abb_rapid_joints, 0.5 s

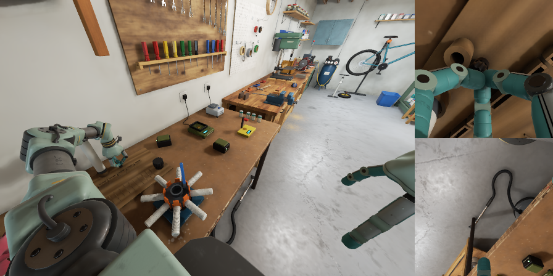R joints 109 31 -73 117 -111 134 133, 365 -118 374, 0 0 -100, 0 100 0, 142, tips 0 -82 147, 71 41 147, -71 41 147. L joints 91 91 -125 52 -90 72 -83, 221 795 42, 1 7 -100, 94 -35 -2, 0, tips 0 5 142, 8 -3 135, -4 -5 142. Torso joints 451. Base. Head 38 36. Camera 93 51 632, 64 50 -59, 61 -79 0
T_ROB_R: MoveAbsJ [109.4,31.2,-72.5,116.8,-111.3,133.9,132.8], vmax, fine, tool0;
T_ROB_R: g_MoveTo 142.1;
T_ROB_R: Set_thumb [0.0,-81.8,146.7];
T_ROB_R: Set_index [70.7,40.8,146.7];
T_ROB_R: Set_middle [-70.7,40.8,146.7];
T_ROB_L: MoveAbsJ [91.0,91.5,-124.8,52.1,-90.3,71.7,-83.5], vmax, fine, tool0;
T_ROB_L: g_MoveTo 0.0;
T_ROB_L: Set_thumb [0.0,5.4,141.8];
T_ROB_L: Set_index [7.8,-2.8,134.8];
T_ROB_L: Set_middle [-4.5,-4.7,141.6];
Set_torso [450.5];
Set_base [0.0,0.0,0.0];
Set_head [37.9,36.1];

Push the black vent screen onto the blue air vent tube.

T_ROB_R: MoveAbsJ [109.3,31.7,-72.4,117.2,-111.2,133.9,132.7], vmax, fine, tool0;
T_ROB_L: MoveAbsJ [92.5,101.7,-105.9,80.4,-119.3,90.0,-67.3], vmax, fine, tool0;
T_ROB_L: Set_thumb [0.0,7.2,146.5];
T_ROB_L: Set_index [16.8,-9.3,146.7];
T_ROB_L: Set_middle [-8.7,-5.1,147.1];
Set_base [0.0,0.5,0.0];
